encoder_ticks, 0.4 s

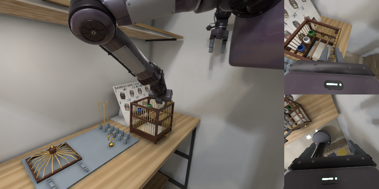R joints -17 139 23 111 -68 42 138, 440 -313 528, 0 0 -100, 0 -100 0, 110. L joints 65 57 -109 114 -4 -17 67, 462 63 240, 47 -59 -65, -78 -62 -1, 24. Torso joints 945. Base. Camera -111 544 487, 83 -50 -27, -51 -86 4
1854,3627,2314,3313,1275,2521,3613,110,2789,2699,808,3347,1999,1850,2815,24,945,0,0,2048

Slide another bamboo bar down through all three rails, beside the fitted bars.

1852,3629,2314,3311,1275,2522,3612,110,2820,2767,829,3326,1986,1842,2902,24,944,0,0,2048
